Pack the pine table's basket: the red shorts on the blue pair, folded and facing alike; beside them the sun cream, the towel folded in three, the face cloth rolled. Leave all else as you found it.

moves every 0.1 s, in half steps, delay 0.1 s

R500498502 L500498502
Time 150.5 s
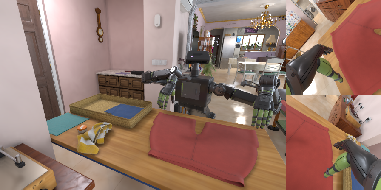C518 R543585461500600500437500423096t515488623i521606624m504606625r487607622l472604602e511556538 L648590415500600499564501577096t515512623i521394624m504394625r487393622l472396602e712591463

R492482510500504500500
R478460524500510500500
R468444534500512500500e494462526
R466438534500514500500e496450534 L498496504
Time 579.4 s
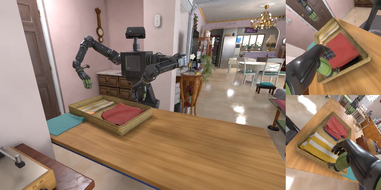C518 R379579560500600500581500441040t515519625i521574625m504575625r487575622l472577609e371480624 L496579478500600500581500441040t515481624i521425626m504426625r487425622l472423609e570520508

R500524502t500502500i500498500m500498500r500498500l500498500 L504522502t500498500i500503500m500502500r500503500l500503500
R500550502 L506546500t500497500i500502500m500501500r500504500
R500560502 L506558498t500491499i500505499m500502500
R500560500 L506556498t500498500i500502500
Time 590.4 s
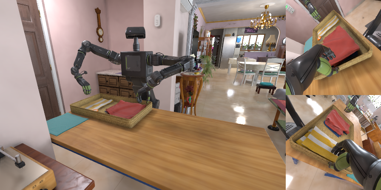C518 R373592562500600500586500449035t515522624i521572625m504572625r487573622l472574610e366491620 L503591499500600500592500460036t515479624i521428625m504428625r487428622l472426609e588525520

R494422456498514500500 L478422464500476500500e490476494
R494422456498514498500e516472500 L480422466500476500500e488472490
R496442468500512498500e506486506 L486442476500482500500
R498472488 L492472490
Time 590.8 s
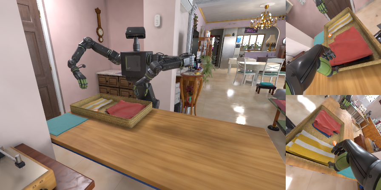C518 R372575552500600499580499440035t515522624i521572625m504572625r487573622l472574610e370483620 L498575491500600500597500477036t515479624i521428625m504428625r487428622l472426609e586520519

hold
hold
R502500502
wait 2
L502498502
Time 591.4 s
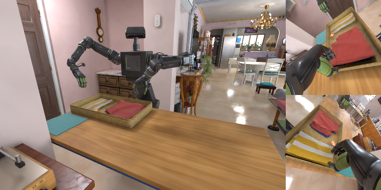C518 R372574551501600500579499439035t515522624i521572625m504572625r487573622l472574610e370482620 L498573490500600500598500478036t515479624i521428625m504428625r487428622l472426609e586519518

hold
L502498502
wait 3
R498496500496502500500
R492492496490508502500
R482486490482514502500
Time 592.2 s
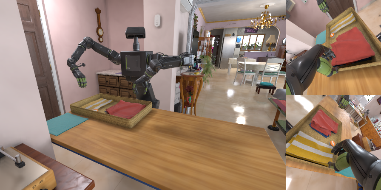C518 R371574551500600498578498438035t515522624i521572625m504572625r487573622l472574610e370482621 L498573490500600500598500478036t515479624i521428625m504428625r487428622l472426609e586519518

R472480486474522502500e492508542
R464474484468530502500e492512554 L500498504
R454470484464536502500e490522566
R446468486460542500500e488534576
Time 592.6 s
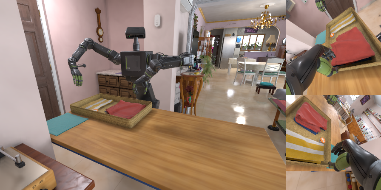C518 R364569546496597478566485426035t515522624i521572625m504572625r487573622l472574610e368484630 L498573490500600500598500478036t515479624i521428625m504428625r487428622l472426609e586519518

R440468490460550500500e488544582
R438470494462554498500e490554582
R442478502466556496500e492568580
R450492508472556492500e492586570
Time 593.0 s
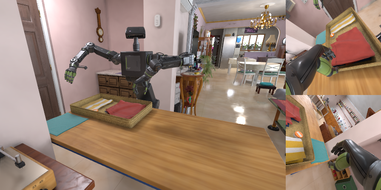C518 R350562543484588454534462414035t515522624i521572625m504572625r487573622l472574610e366493648 L498573490500600500598500478036t515479624i521428625m504428625r487428622l472426609e586519518

R464504510478554486500e494596558
R482518510486550482500e498598546
R504528506496542478500e498600526
R528536500502532476500e500604514
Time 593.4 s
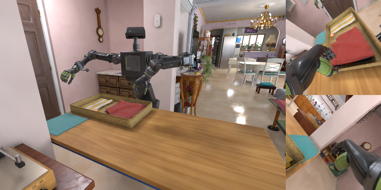C518 R343565545475583451494448415035t515522624i521572625m504572625r487573622l472574610e365513661 L498574490500600500598500478036t515479624i521428625m504428625r487428622l472426609e586519518

R546536494506524476500e502602500
R562536490510516474500e502590486
R572528486512506476500e502576476
R576526486514498480500e504572472
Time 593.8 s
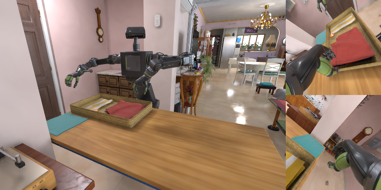C518 R354573543485590459472456415035t515522624i521572625m504572625r487573622l472574610e365534661 L498573490500600500598500478036t515479624i521428625m504428625r487428622l472426609e586519518

R572516488512494484500
R562508492510494488500
R548506494508494490500
R530502496504496494500e502524484 L502498502
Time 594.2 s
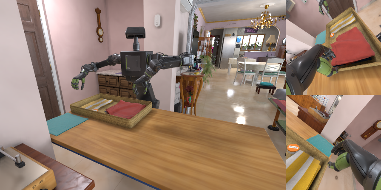C518 R369577541497594466470467410035t515522624i521572625m504572625r487573622l472574610e366546655 L498573490500600500598500478036t515479624i521428625m504428625r487428622l472426609e586519518

R514500500502498498500
R504498502
hold
hold
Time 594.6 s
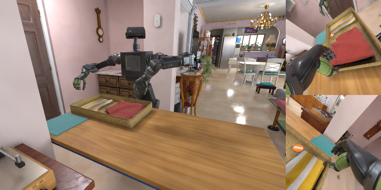C518 R372577540499595468471469409035t515522624i521572625m504572625r487573622l472574610e366549653 L498573490500600500598500478036t515479624i521428625m504428625r487428622l472426609e586519518

hold
B505502500
B516508500
B527515501
B532518501
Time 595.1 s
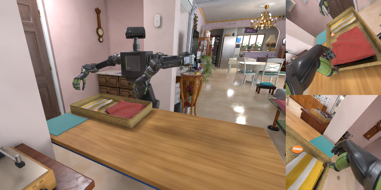C518 R372577537499594467471468410035t515522624i521572625m504572625r487573622l472574610e366549650 L498572487500600499598500478036t515479624i521428625m504428625r487428622l472426609e586519515

B528515501
B516509500
hold
hold
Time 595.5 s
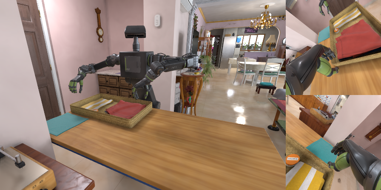C518 R373578521499595469471470409035t515522624i521572625m504572625r487573622l472574610e366549637 L499575472500600501598500479036t515479624i521428625m504428625r487428622l472426609e586519503

hold
R498500500
hold
hold
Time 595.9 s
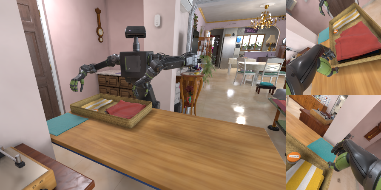C518 R372577526499595468471469409035t515522624i521572625m504572625r487573622l472574610e367549637 L499573476500600500598500479036t515479624i521428625m504428625r487428622l472426609e586519503

hold
hold
hold
R504500472504502500500t500498500i500502500m500502500r500502500l500502500
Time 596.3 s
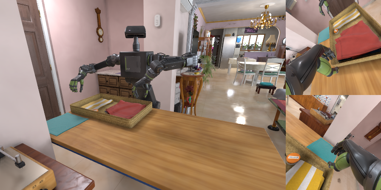C518 R373577524499595468471469409035t515522624i521572625m504572625r487573622l472574610e367549637 L499574475500600500598500479036t515479624i521428625m504428625r487428622l472426609e586519503

R508504436510504500500t500486500i500514500m500514500r500512500l500514500
R512504418512506500500t500474500i500526500m500521501r501520501l500521497
R514502420512506500500t500476500i500521500m500519501l501518496
R516502424512506500500i500514499m500515499r500516499l500511496
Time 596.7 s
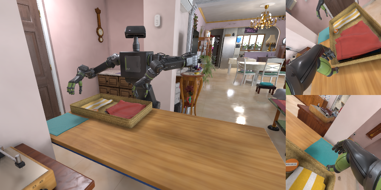C518 R374579511499597475468476408070t515504625i521591626m504588626r488588623l472592608e368559621 L498574474500600500598500479036t515479624i521428625m504428625r487428622l472426609e586519503

R514500428512506500500l500506497
R512500428510506500500m500505499
R512504428510504500500i500501500
R512518434508504500500
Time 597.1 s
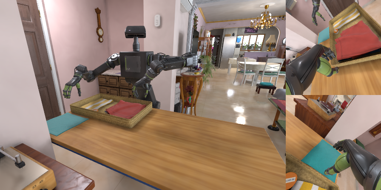C518 R377579495498599484464485408089t515495624i521599625m504599625r487599621l473596606e372563598 L499573475500600500598500479036t515479624i521428625m504428625r487428622l472426609e586519503

R512532442508504500500
R510538448506504500500
R510540450506504500500
R510540450506504500500
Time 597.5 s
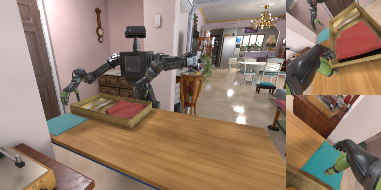C518 R379587482499600491462491408090t515495624i521599625m504599625r487600621l473596606e378564583 L499574474500600500598500479036t515479624i521428625m504428625r487428622l472426609e586519503

R510538448506504500500
R510538448506504500500
R510536452506504500500
R506522472
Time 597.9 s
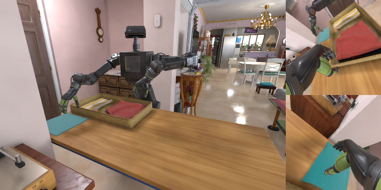C518 R382596470499600497459497409090t515495624i521599625m504599625r487600621l473596606e385564571 L499574474500600500598500479036t515479624i521428625m504428625r487428622l472426609e587519503

hold
R498498504
hold
R500502502
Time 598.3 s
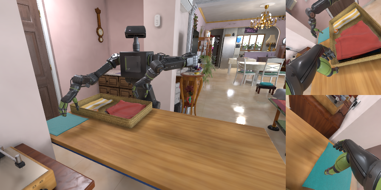C518 R382598468499600497459497409090t515495624i521599625m504599625r487600621l473596606e388563567 L499573475500600500598500478036t515479624i521428625m504428625r487428622l472426609e587519503

R498522500
R496542498
R496550498
R496550498
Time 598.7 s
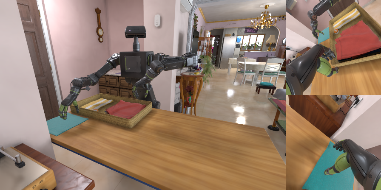C518 R382604467499600497459497409090t515495624i521599625m504599625r487600621l473596606e389564567 L499574474500600500598500479036t515479624i521428625m504428625r487428622l472426609e587519503

R496552498
R496548498
R496528500
R498508502
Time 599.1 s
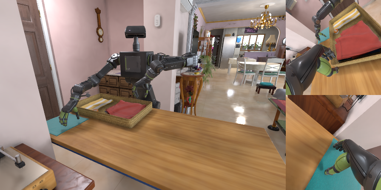C518 R381615466499600498459497409090t515495624i521599625m504599625r487600621l473596606e392567567 L499574474500600500598500479036t515479624i521428625m504428625r487428622l472426609e587519503

hold
hold
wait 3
R498498504
hold
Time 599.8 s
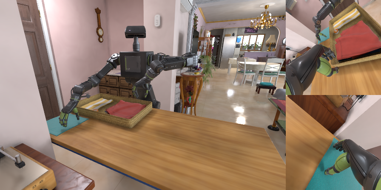C518 R381616466499600497458497409090t515495624i521599625m504599625r487600621l473596606e393568567 L499574474500600500598500479036t515479624i521428625m504428625r487428622l472426609e587519503

hold
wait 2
R500502502
R500504502
R500506502
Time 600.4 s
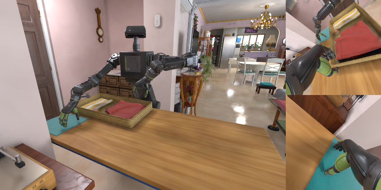C518 R381616466499600497458497409090t515495624i521599625m504599625r487600621l473596606e393568567 L499574474500600500598500479036t515479624i521428625m504428625r487428622l472426609e587519503

R500506502
R500506504
R500504504
R500504502
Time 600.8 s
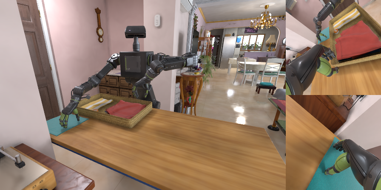C518 R381618466499600497459497409090t515495624i521599625m504599625r487600621l473596606e393568567 L499574474500600500598500479036t515479624i521428625m504428625r487428622l472426609e587519503

R500504502
R500506502
R498506502
R500504502
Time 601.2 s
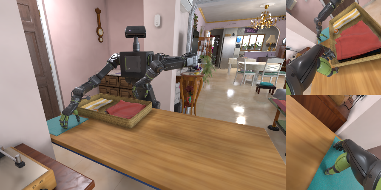C518 R381620466499600497458497409090t515495624i521599625m504599625r487600621l473596606e394569567 L499574474500600500598500479036t515479624i521428625m504428625r487428622l472426609e587519503

R500502504
hold
R500498502
Rt501500500
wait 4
R498498504500500500500
R498500504502500500500
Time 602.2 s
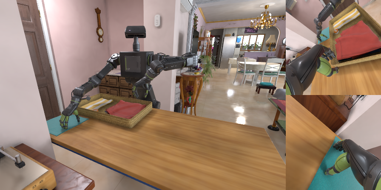C518 R381620466499600498459497409090t515494624i521599625m504599625r487600621l473596606e394569566 L499574475500600500598500479036t515479624i521428625m504428625r487428622l472426609e587519503

R500502502
R502502502502500500500
R504502502
R518504494
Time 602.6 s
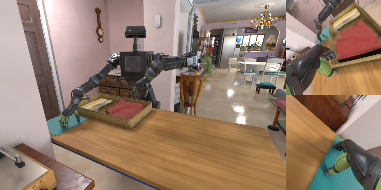C518 R381620466499600499458499409090t515494624i521599625m504600625r487600621l473596606e394568566 L499573475500600500598500479036t515479624i521428625m504428625r487428622l472426609e587519503

R534502486
R542502484
R540504484
R540504484t502500500
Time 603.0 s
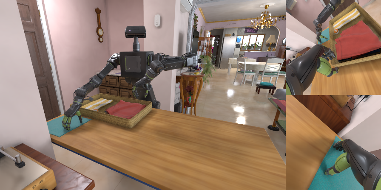C518 R388620463499600499459499409091t514494624i521599625m504600625r487600621l473596606e398568563 L499574474500600500598500479036t515479624i521428625m504428625r487428622l472426609e586519503

R542502484t502501501
R542502482
R542504482
R542504484
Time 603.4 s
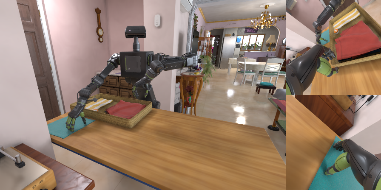C518 R396620458499600499458499409091t514494625i521599625m504599625r487600621l473596606e403567558 L499573475500600500598500479036t515479624i521428625m504428625r487428622l472426609e586519503

R538504486t503501500m500500501
R524504492i501499501
hold
R502504504
